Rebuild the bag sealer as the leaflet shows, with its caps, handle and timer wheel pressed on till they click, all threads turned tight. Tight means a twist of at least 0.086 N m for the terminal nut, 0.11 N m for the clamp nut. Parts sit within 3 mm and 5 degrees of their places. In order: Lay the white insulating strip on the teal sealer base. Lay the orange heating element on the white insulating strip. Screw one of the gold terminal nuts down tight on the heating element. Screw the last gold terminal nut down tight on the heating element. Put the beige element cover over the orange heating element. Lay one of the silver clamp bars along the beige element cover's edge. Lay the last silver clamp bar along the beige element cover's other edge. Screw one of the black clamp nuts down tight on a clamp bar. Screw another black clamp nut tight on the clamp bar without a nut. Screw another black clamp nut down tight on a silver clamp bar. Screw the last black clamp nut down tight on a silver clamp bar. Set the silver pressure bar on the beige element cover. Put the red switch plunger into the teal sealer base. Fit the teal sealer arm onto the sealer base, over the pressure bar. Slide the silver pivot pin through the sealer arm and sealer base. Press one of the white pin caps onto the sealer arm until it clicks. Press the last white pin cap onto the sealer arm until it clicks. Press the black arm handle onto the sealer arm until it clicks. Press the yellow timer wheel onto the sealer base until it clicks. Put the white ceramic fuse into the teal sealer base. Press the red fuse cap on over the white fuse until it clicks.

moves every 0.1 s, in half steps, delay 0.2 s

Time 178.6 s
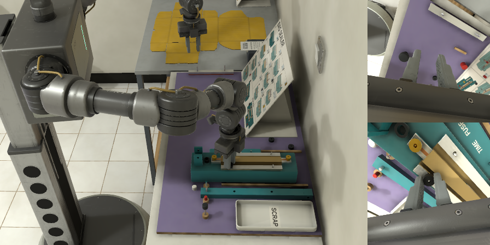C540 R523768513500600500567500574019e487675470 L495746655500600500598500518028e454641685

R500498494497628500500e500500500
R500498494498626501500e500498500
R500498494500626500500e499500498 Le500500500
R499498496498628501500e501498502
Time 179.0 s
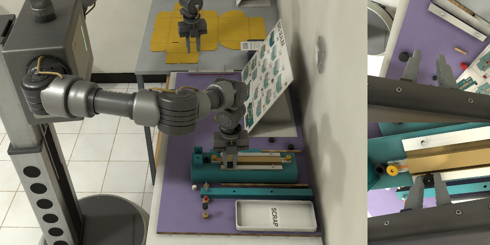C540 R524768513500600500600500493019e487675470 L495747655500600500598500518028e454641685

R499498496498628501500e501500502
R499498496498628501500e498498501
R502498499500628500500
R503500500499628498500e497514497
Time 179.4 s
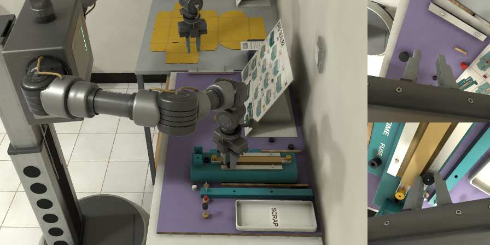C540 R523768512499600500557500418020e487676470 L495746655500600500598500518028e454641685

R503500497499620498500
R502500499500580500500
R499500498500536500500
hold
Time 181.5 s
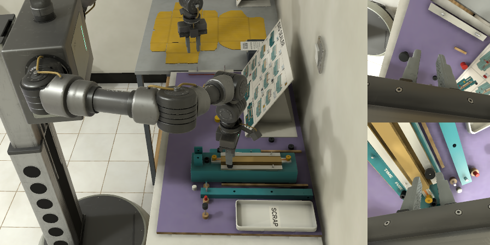C540 R524761514500600500477500403027e487673470 L495746655500600500598500518028e454641685

R506482537500400500500e506466540
R506484537500398500500
R506482537500398500500
R506482537500398500500
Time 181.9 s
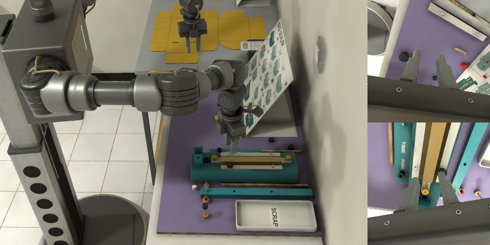C540 R525756521500600500544500410034e488666477 L495747655500600500598500518028e454641685

R507484536500398500500
R506486537500398500500e501470547
R506484537500398500500e498466547
R506482537500398500500e497468545
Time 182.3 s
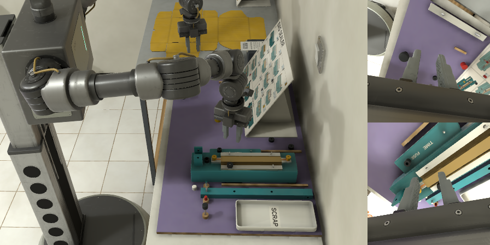C540 R527753529499600500593501462034e489660485 L495746655500600500598500518028e454642685

R504482536500398500500e495472544
R504484536500398500500e497484539
R506484537502400499500e497488537
R506486537502398499500e499494535
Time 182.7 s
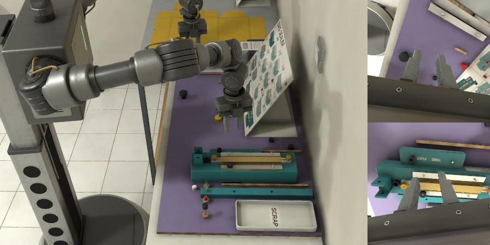C540 R528750536500600500594501534034e488654495 L495747655500600500598500518028e454641685

R506486534500400500500e496492538
R506484534500404500500e496496535
R505486527500426500500e497496527
R503492519500450500500
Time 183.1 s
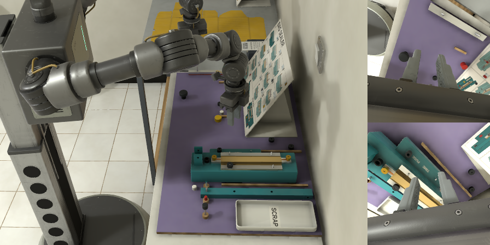C540 R529747544500600500549500587034e488652503 L495747655500600500598500518028e454641685

R501498507500476500500
hold
hold
hold
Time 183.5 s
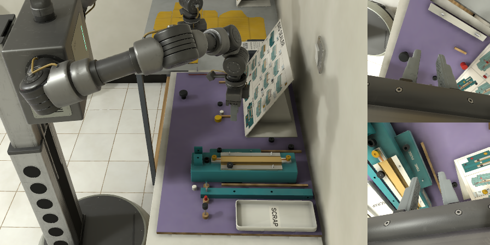C540 R530745547500600500519500598034e487651507 L495746655500600500598500518028e454641685

hold
B500500503
B500500514
B500500531
R500498506500498500500 L498500504 B500500547
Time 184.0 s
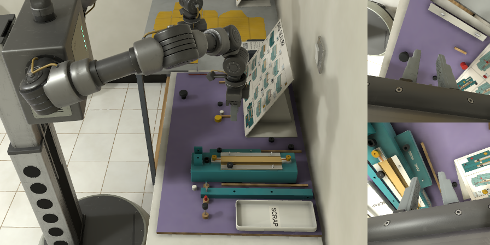C540 R530745548500600500520500598034e487651507 L495746655500600500598500518028e454641685

L495502507 B500500559
R498498507 B500500567
L497500503 B500500572
B500500573
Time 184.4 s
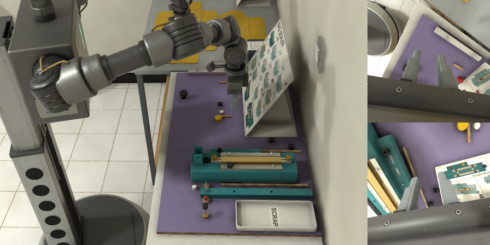C540 R530745567499600500507500600034e493651522 L483746669500600500595500530028e438641694

R499500498 B500500568
B500500561
B500500549
B500500536
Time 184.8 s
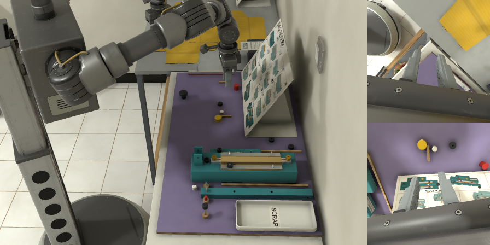C540 R526745599500600500486500599034e498651548 L458747690500600500587500549028e409641705

R503500495 L503498495 B500500519
hold
R505500493 L505498496
R502500496
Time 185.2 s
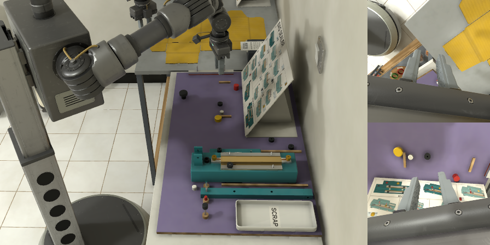C540 R520745616500600499475501597034e499651561 L443747698500600500581500559028e393641708

hold
hold
hold
hold
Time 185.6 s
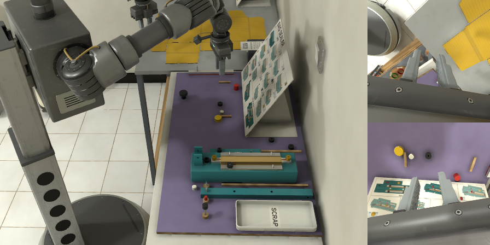C540 R521745615500600500475500597034e500651561 L444746698500600500581500558028e393641708

hold
R502514499500496500500
R500532500500492500500
R499562498500486500500e511550504
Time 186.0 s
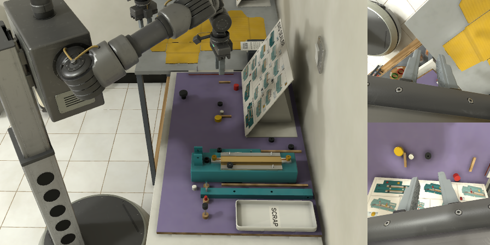C540 R521745615500600500475500597034e499651561 L444746698500600500581500558028e393641708

R500586497500482500500e512568505
R502602496500478500500e511580506
R500598497502478499500e508578503
R499576496502484499500
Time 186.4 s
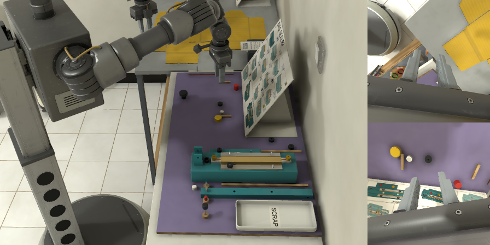C540 R521757615500600499467500594034e501660562 L444746698500600500581500558028e393641708

R500546497502490499500
R500520500
R499508498500498500500
hold
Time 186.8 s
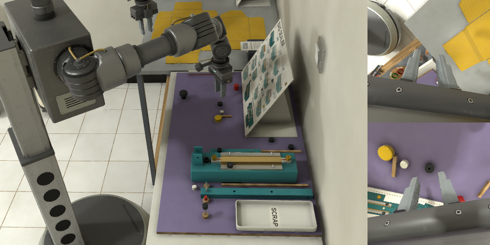C540 R521772614500600500456500590034e502672563 L444746698500600500581500558028e393642707

hold
R501514502
R501532502e500538506
R498544501
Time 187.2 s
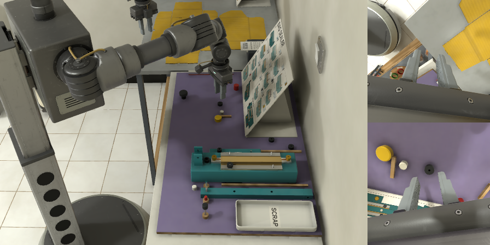C540 R521774614500600500455500589034e502673563 L444746698500600500581500558028e393642707

R500546500
R500536500
R500524500
hold
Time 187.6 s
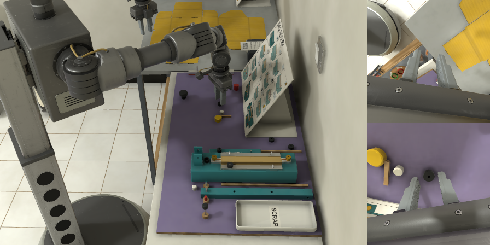C540 R521782614500600500455500589034e501681564 L444747698500600500581500558028e393641708

hold
hold
R500500500500500500467
hold
hold
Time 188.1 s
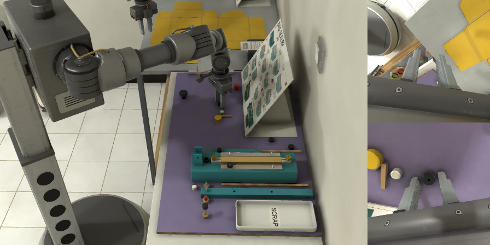C540 R521784614500600500455500589034e500683565 L444746698500600500581500558028e393641708

hold
hold
hold
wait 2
R499484498
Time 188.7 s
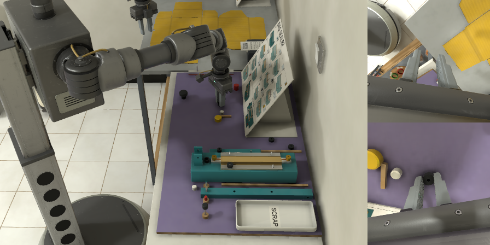C540 R521784614500600500455500589020e500683565 L444746698500600500581500558028e393641708

R499468493500496500500
R503456463500476500500
R505458429500452500500
R507464398500432500500e550450399
R507470380500422500500
